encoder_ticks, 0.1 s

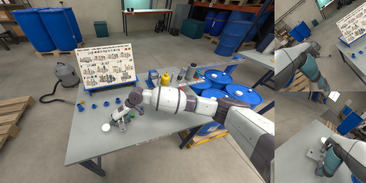R joints 79 40 -74 107 80 -57 -35, 586 0 7, 0 0 -100, -3 100 0, 20, tips 24 29 134, 26 85 136, 9 55 83. L joints 60 79 -3 109 77 -86 20, 636 544 433, 1 0 -100, -100 -1 -1, 119, tips 21 14 152, 30 -130 154, 6 -130 154. Torso joints 430. Base. Head -14 44. Camera 219 -20 648, 70 -18 -69, -24 -97 0
2949,2506,1209,3265,2960,1402,1648,20,24,29,134,26,85,136,9,55,83,2729,2945,2011,3293,2918,1074,2277,119,21,14,152,30,-130,154,6,-130,154,430,0,0,2048,1888,2548

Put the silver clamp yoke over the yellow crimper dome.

2961,2511,1218,3282,2967,1387,1663,5,25,43,129,27,71,130,9,55,83,2728,2946,2011,3293,2919,1074,2277,119,21,13,152,30,-130,154,6,-130,154,430,0,0,2048,1887,2548
